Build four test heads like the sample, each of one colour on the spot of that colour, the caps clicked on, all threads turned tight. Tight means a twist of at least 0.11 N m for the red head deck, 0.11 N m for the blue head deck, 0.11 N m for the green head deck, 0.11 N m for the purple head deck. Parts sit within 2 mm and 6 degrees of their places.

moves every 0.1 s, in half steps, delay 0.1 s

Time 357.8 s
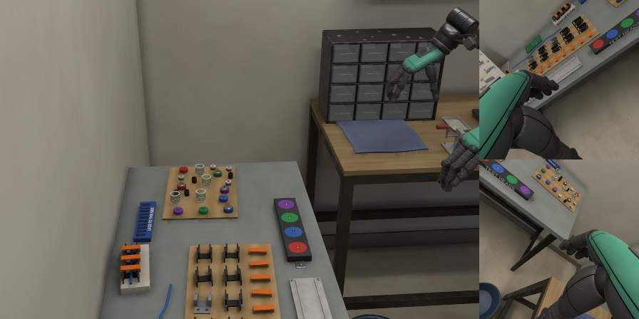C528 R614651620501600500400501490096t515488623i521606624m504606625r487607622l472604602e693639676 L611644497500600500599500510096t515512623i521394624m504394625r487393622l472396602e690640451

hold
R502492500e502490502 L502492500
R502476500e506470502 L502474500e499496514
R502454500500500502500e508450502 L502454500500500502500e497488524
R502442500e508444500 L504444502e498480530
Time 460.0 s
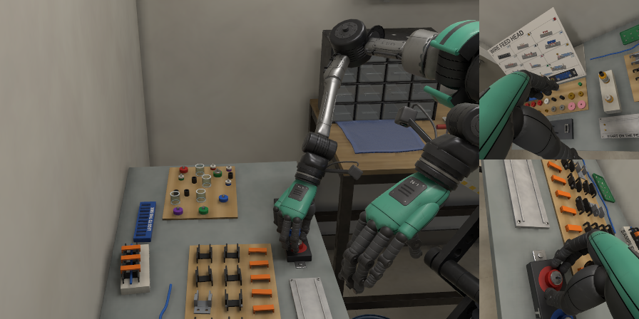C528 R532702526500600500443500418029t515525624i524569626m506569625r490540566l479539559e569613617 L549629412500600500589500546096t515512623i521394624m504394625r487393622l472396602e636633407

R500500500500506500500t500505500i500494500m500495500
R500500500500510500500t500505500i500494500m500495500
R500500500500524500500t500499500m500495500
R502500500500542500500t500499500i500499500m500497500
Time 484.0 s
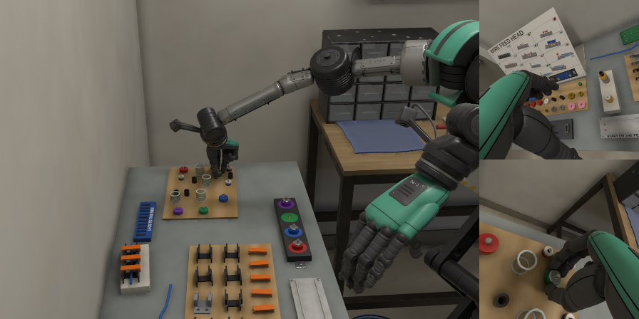C528 R483705615500600500526500596018t515530624i524564626m506561625r490540564l479539558e555623594 L549629412500600500589500546096t515512623i521394624m504394625r487393622l472396602e636633407

R502460498500494500500i499492498r500500497l500500498
R509440490500478500500r500500497l500500498
R523436475500456500500r500500497l500500498
R540450454500436500500
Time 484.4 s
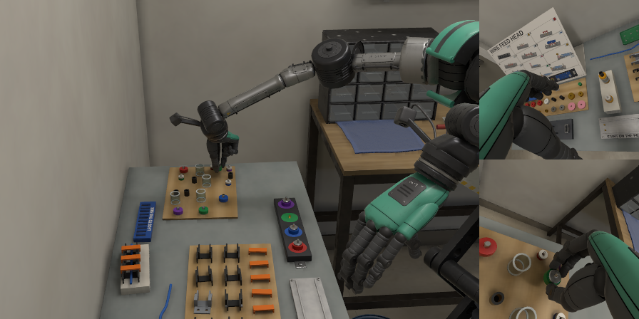C528 R483699614501600500521500598017t515531624i524564626m506561625r490540561l479540555e557619600 L549629412500600500589500546096t515512623i521394624m504394625r487393622l472396602e636633407

R551468437500424500500t502515496i498490497m500494498r500501497l500501498
R560484425498414500500t502517495m500493497l500501498
R564490419498406500500
R570494414500402500500i499489496r500501499l500501499
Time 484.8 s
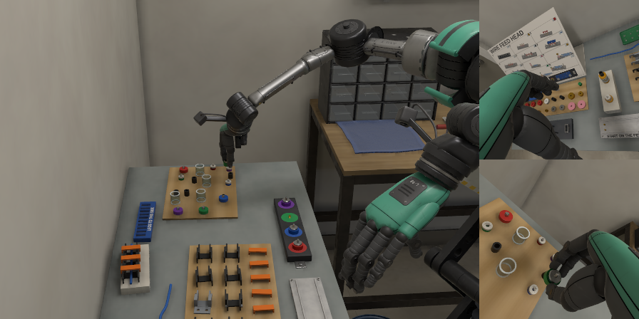C528 R492691603500600501472499596017t515531624i524564626m506561625r490541557l478541552e569612618 L549629412500600500589500546096t515512623i521394624m504394625r487393622l472396602e636633407

R570496410500400500500
R572498412500400500500
R570500412498400498500i498490497r499501499e566500535
R570502412498402498500e562502529
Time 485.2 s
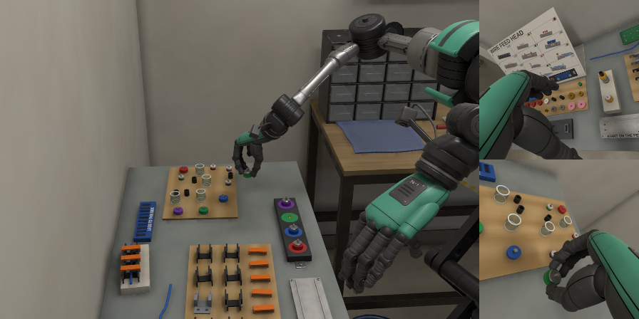C528 R506690586499600501417499556016t515531624i525564625m506561625r490542556l478542551e584612628 L549629412500600500589500546096t515512623i521394624m504394625r487393622l472396602e636633407

R570506412500400498500e553504523
R570508414500400500500
R570512414500400500500
R558522427498412498500
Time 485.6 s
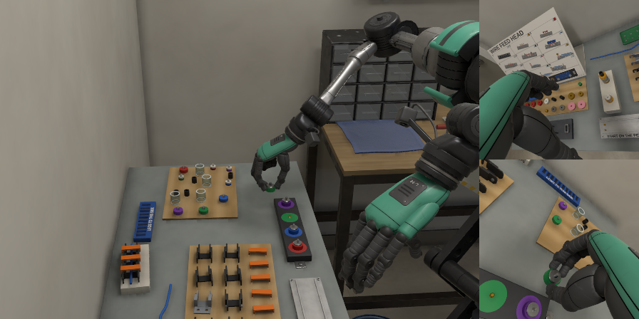C528 R520691569500600501400500492016t515531624i524564625m506561625r490542556l478542551e594612633 L549629412500600500589500546096t515512623i521394624m504394625r487393622l472396602e636634407

R545532444498428498500
R524538467498454498500
R511536487
R504524498
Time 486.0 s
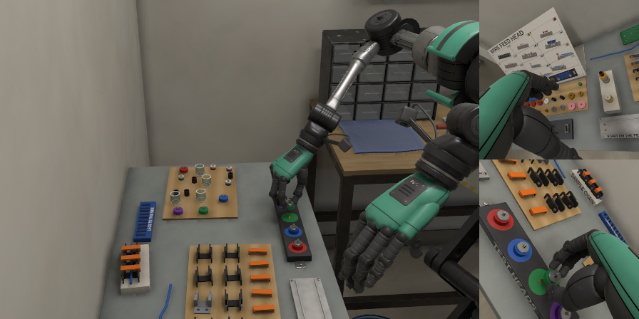C528 R529696557500600501417500444016t515531624i524564625m506561625r490542556l478542551e594611633 L549629412500600500589500546096t515512623i521394624m504394625r487393622l472396602e636634407

R500510500500500500500
R500502500
hold
hold
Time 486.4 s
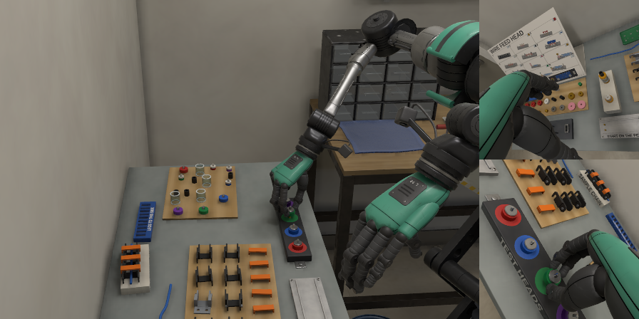C528 R529699557500600500418500443016t515531624i524564625m506561625r490542556l478542551e592611633 L549629412500600500589500546096t515512623i521394624m504394625r487393622l472396602e636634407

R500502502
R500504502
R500506502t503517495i498489497m500494498r500501500
R500506500
R500508500
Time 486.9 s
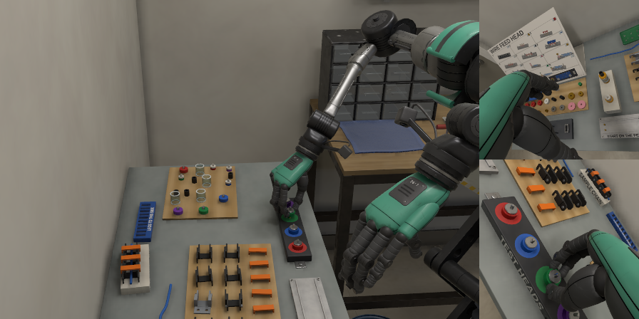C528 R529700558500600500418500443017t515531624i524564625m506561625r490542556l478542551e592611633 L549629412500600500589500546096t515512623i521394624m504394625r487393622l472396602e636634407

R500508500
hold
hold
hold
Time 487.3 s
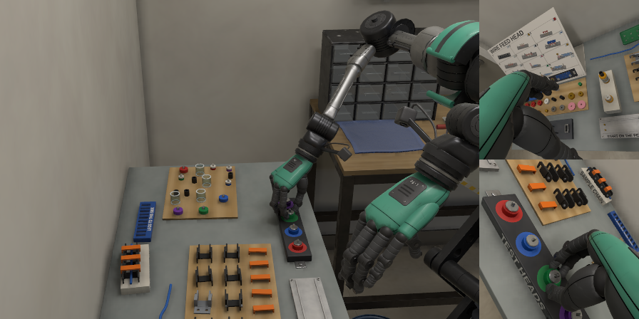C528 R529701558500600500418500443017t516531624i524564626m506561625r490543556l478542551e591611632 L549629413500600500589500546096t515512623i521394624m504394625r487393622l472396602e636634407

R502500498500522500500
R502500496500548498500
R502500496500580500500
R502500496498600500500
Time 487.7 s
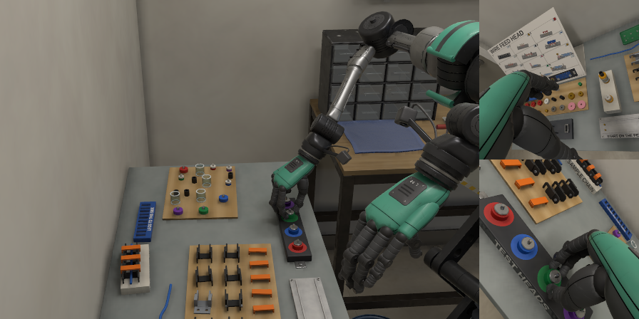C528 R529701557501600500408501461017t515531624i524564626m506561625r490543556l478542551e590612632 L549629413500600500589500546096t515512623i521394624m504394625r487393622l472396602e636634407

R502500496498614502500
R500500496500618500500t505517495i497489496e400510431
R500500496500620500500
R500498498502620500500
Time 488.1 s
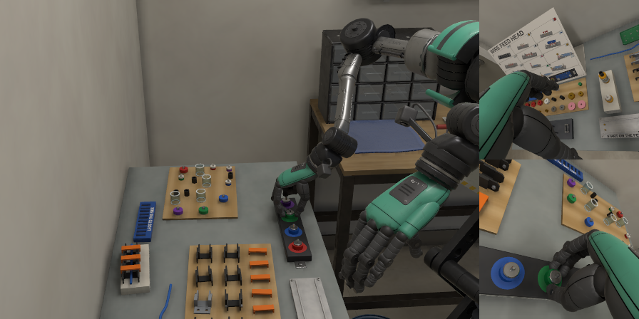C528 R530702557500600499407501536017t514531624i524563625m506561625r490543556l478542551e577614624 L550629413500600500589500546096t515512623i521394624m504394625r487393622l472396602e636634407

R500500498502620498500
R498500496500620498500e436508417
R498500496500620498500
R498500498500622498500
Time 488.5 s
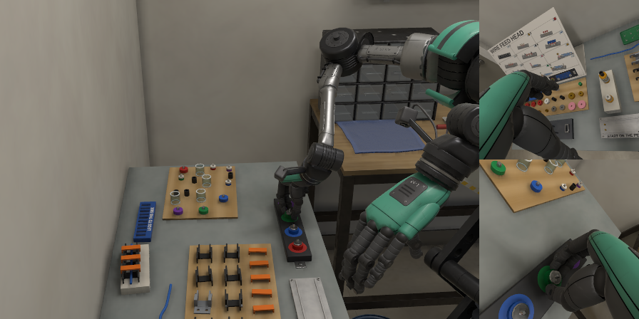C528 R530701557500600499463501593017t515530625i523563625m506561625r490543556l478542551e561616608 L550629412500600500589500546096t515512623i521394624m504394625r487393622l472396602e636633407

R498500498500622498500
R498500498500620498500
R498500498500620498500
R496500500500620500500
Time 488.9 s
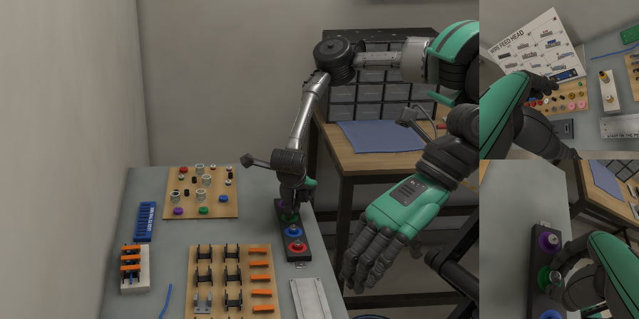C528 R530701556500600500543500590017t515530625i523563625m506561625r490543556l478542551e556619599 L550629412500600500589500546096t515512623i521394624m504394625r487393622l472396602e636633407

R496500500500620500500
R498500502498622500500e511502521
R498500502498622500500
R498500504498622500500
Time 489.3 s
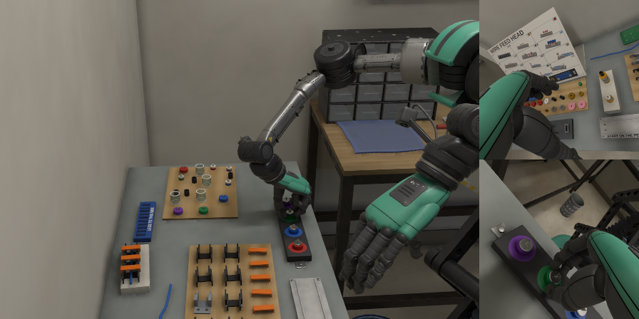C528 R529701556499600501596500530017t515530625i523563625m506561625r490543556l478542551e557621600 L549629412500600500589500546096t515512623i521394624m504394625r487393622l472396602e636633407

R498500504498620498500
R500500504496620500500
R500500504498620500500
R500500504498622500500
